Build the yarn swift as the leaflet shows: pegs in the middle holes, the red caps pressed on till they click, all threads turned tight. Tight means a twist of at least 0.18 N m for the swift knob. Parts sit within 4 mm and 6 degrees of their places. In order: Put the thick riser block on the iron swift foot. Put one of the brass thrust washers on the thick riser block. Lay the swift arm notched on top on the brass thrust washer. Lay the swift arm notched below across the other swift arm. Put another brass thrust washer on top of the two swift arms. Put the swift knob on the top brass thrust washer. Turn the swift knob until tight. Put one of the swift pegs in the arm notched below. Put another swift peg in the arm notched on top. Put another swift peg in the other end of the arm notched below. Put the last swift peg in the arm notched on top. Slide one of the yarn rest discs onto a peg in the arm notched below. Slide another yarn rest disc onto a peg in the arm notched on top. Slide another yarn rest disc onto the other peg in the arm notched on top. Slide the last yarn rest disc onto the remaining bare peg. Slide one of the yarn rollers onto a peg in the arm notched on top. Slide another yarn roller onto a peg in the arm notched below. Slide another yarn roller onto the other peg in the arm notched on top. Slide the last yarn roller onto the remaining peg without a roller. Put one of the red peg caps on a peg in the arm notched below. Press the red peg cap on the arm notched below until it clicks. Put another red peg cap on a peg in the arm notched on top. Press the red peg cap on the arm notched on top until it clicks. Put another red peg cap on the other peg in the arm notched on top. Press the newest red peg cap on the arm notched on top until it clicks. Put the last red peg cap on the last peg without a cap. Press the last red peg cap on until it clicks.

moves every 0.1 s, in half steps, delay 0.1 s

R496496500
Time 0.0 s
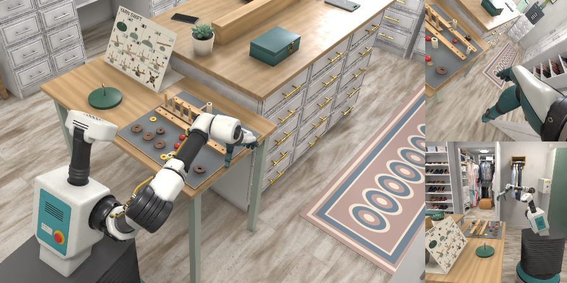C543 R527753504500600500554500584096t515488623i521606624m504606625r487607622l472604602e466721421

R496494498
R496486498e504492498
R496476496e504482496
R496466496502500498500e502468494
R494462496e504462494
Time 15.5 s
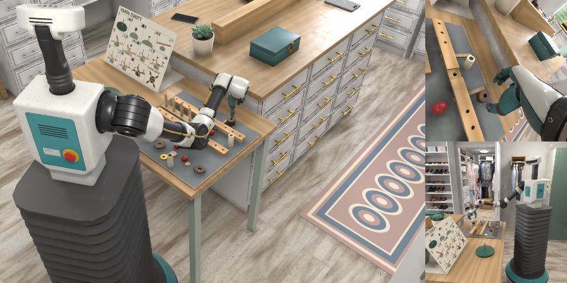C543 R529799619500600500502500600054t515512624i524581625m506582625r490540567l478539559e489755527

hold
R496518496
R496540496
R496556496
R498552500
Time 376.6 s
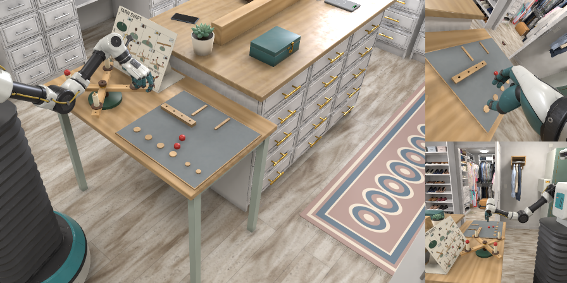C543 R433774623500600500594500465039t515520624i524574625m506574625r490541566l478539560e361754574

R529516462
R548526438
R559532427
R564536419
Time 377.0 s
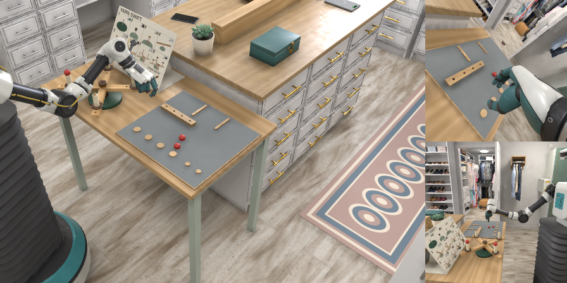C543 R439777616500600500594500465039t515520624i524574625m506574625r490541566l478539560e365756568

R564536419
R564534421
R562536421
R564536421
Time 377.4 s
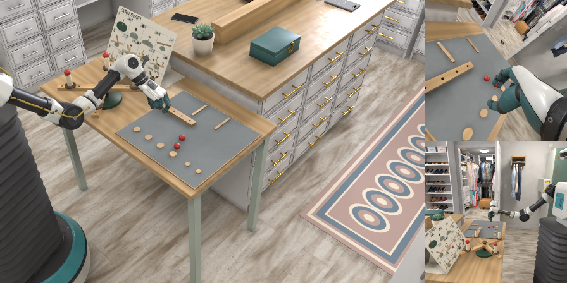C543 R453786600500600500594500465039t515520624i524574625m506574625r490541566l478539560e374758554

R562536421
R557536428
R548536438
R529536462
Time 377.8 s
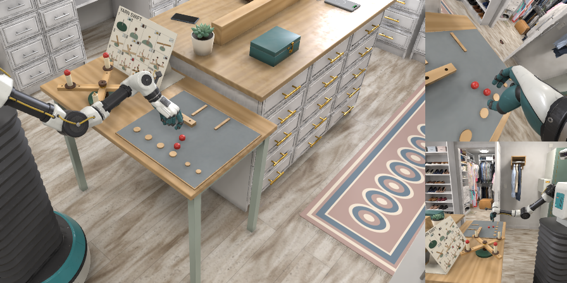C543 R467794584500600500594500465039t515520624i524574625m506574625r490541566l478539560e381756542

R509530485
R498518498
hold
hold
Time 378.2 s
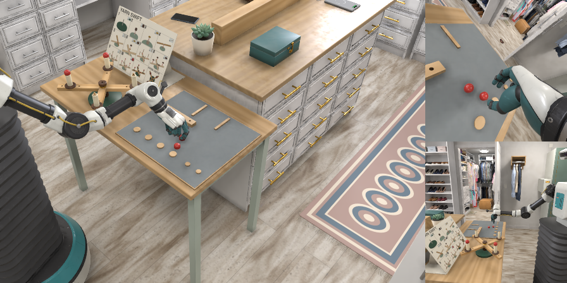C543 R471801579500600500594500465039t515520624i524574625m506574625r490541566l478539560e381756540

hold
hold
R496520498
R496542496500502500500
R496556496
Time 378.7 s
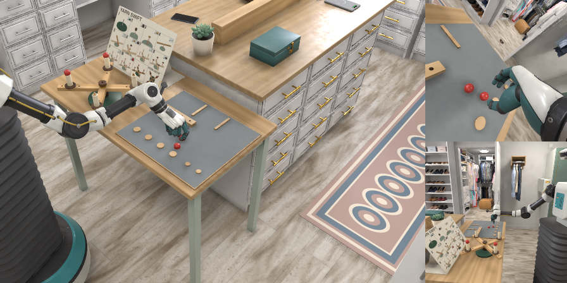C543 R471803579500600500593500465039t515520624i524574625m506574625r490541566l478539560e381756541

R498552498
R496542500
R496528500
R498512498
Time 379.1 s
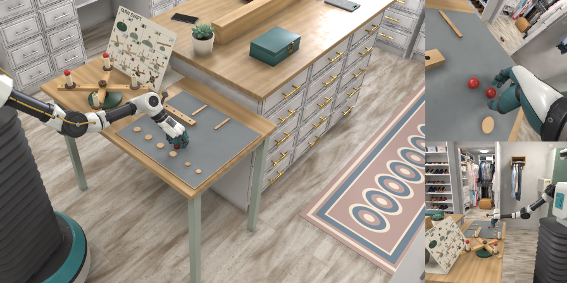C543 R471814579500600500593500464039t515520624i524574625m506574625r490541566l478539560e379757544

hold
hold
Rt500506500i500495500m500496500
hold
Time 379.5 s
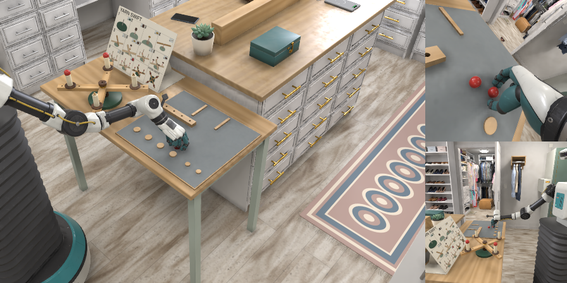C543 R471816579500600500593500464039t515520624i524574625m506574625r490541566l478539560e379757545

Ri500495500m500496500
Rt500505500i500495500m500496500
Rt500505500i500495500m500496500
Ri500495500m500496500
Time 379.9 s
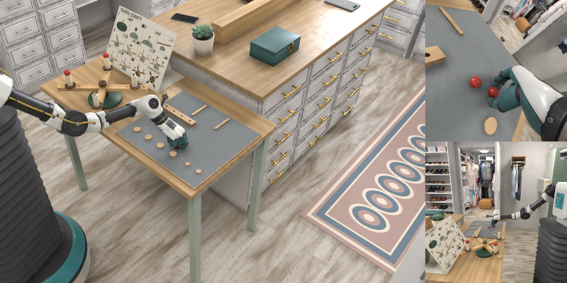C543 R471816579500600500593500464027t515525625i524567625m506568625r490541566l478539560e379757545

Rt500505500i500495500m500496500
Rt500501500i499500500m500496501
Rm500495500
Rt501508498i499496499m500498499
R496498500t501515496i500492498m500496497r500500497l501500497
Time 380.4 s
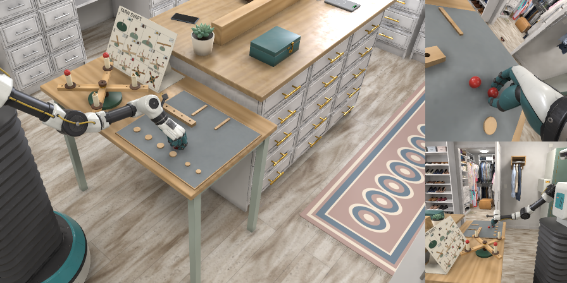C543 R471816579500600500593500464024t515526625i523565626m506564626r490541566l478539560e379757545

Rt502521494i499490498m500494497
Ri499491497r500500497
Ri498490497m499493497r500500497l501501497
Rt502518495
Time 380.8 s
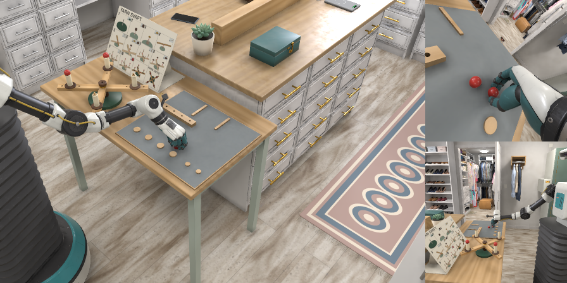C543 R471816579500600500593500464020t515528624i524564626m507564625r490541563l479539557e379757545

Rr500500497
Rr500500497l500500498
hold
R498490498r500501497l500500498
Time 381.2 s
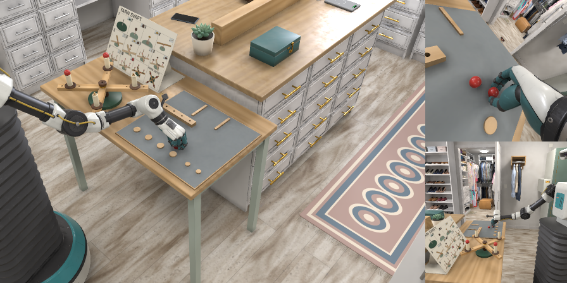C543 R471816579500600500593500464020t515528624i523564626m506564625r490541560l479540554e379757545

R498474498
R492454507500498500500
R485438519502494500500r499501499l500501499
R471436542502490500500
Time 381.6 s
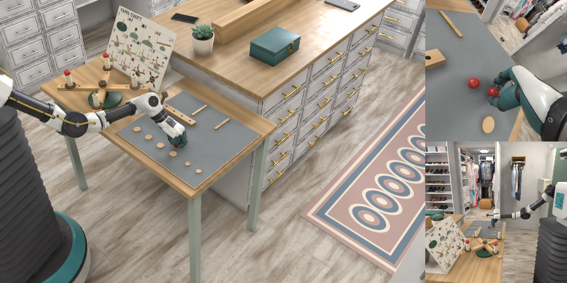C543 R470812579500600500593500464020t515528624i523564626m506564625r490541557l479540552e379757543

R453446568500484500500
R442454589498478500500
R441456593500478500500
R441456593500478500500
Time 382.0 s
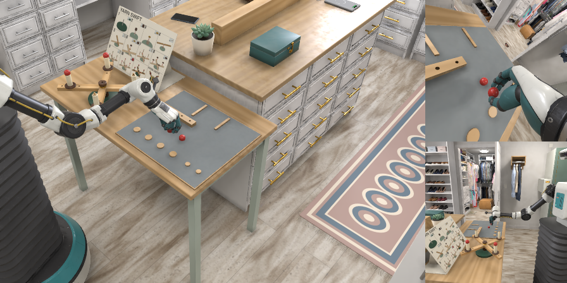C543 R462801592500600500597500474020t515528624i523564626m506564625r490542557l478541551e376759546

R439458591500478500500
R441456591500478500500
R441456591500478500500
R441456593500478500500
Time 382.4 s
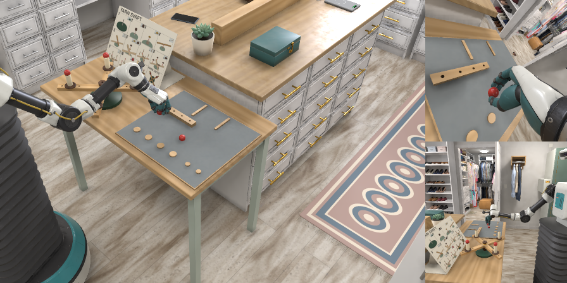C543 R450793611500600500599500490020t515528624i523564626m506564625r490542557l478541551e369760557

R439458593500478500500
R439458591502478500500
R440458589502478500500
R440458589500478500500
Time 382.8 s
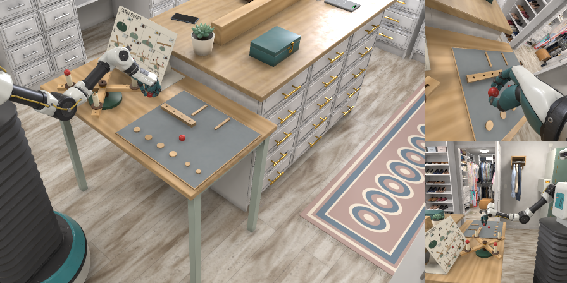C543 R438785630500600500600500506020t515528624i523564626m506564625r490542557l478541551e362757570

R441456591500478500500
R444460582500480500500
R451464574502482500500
R459468563502484500500
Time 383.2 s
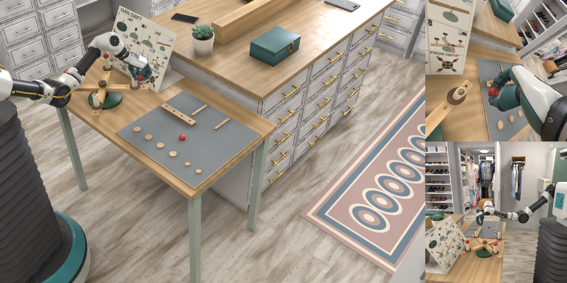C543 R426777648500600500598500521020t515528624i523564626m506564625r490542557l478541551e355751582

R464472551500486500500
R471478538500490500500
R478484530502492500500
R485488519
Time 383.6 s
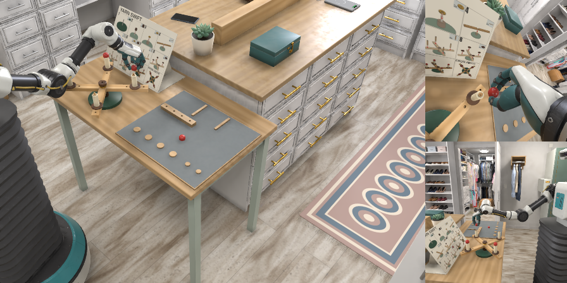C543 R419772660500600500595500530020t515528624i523564626m506564625r490542557l478541551e351745588

R492494507500498500500
R496496500
hold
hold
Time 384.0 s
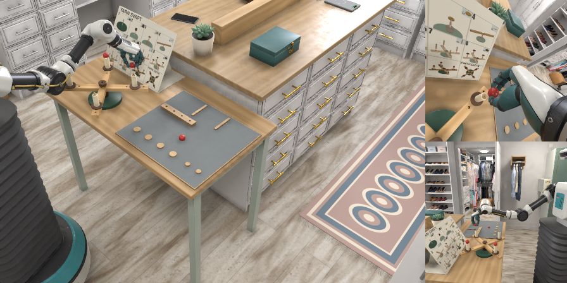C543 R418771662500600500595500533020t515528624i523564626m506564625r490542557l478541551e351744590

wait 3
R494516498
R492534499
R494538498
R496526500t501518495i498489497m501494498r500501499l500501499
